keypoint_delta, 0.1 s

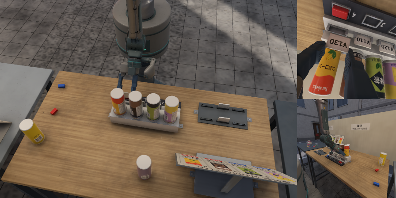R -92 912 681, -12 74 -66, 98 -1 -19, 51. Base. Camera 1017, -1 81 58, 100 1 0

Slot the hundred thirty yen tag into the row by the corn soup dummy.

R483511492505498500494499501 B500500500
